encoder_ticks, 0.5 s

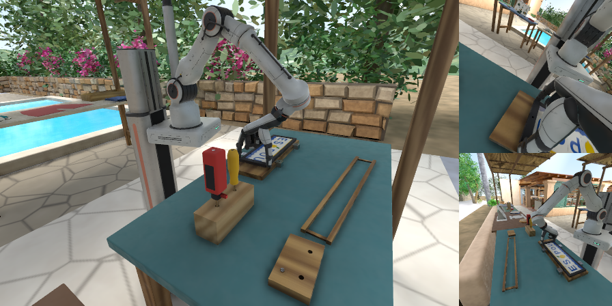R joints 18 37 96 -39 103 150, 457 -189 44, -5 -11 -99, -97 26 2, 79, tips 21 -2 178, 22 133 179, 9 64 89, -14 61 79, -31 59 72. Torso joints 521. Base. Camera 637 -987 419, -30 87 -39, 95 32 -4
2252,2469,3141,1604,3215,3760,79,21,-2,178,22,133,179,9,64,89,-14,61,79,-31,59,72,521,0,0,2048

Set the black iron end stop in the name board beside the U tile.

2251,2476,3141,1607,3207,3765,63,23,28,179,23,104,180,9,63,90,-14,61,79,-31,59,72,521,0,0,2048
